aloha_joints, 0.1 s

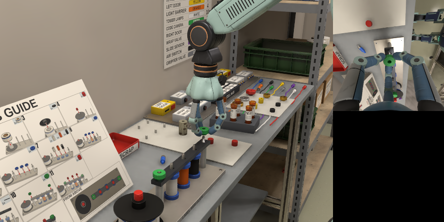R joints 4 1 116 1 53 -149, 370 -22 125, 0 1 -100, -81 58 1, 22, tips 0 -17 146, 18 10 146, -17 10 146. Torso joints 212. Base. Camera -57 858 543, 49 -80 -35, -85 -52 0
[0.066, 0.018, 2.024, 0.026, 0.926, -2.598, 0.15, 0.000, -0.017, 0.146, 0.018, 0.010, 0.146, -0.017, 0.010, 0.146, 0.212, 0.000, 0.000, 0.000]

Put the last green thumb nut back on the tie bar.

[0.066, 0.030, 2.035, 0.027, 0.903, -2.598, 0.05, 0.000, 0.001, 0.137, -0.005, -0.004, 0.132, 0.006, -0.003, 0.132, 0.212, 0.000, 0.000, 0.000]
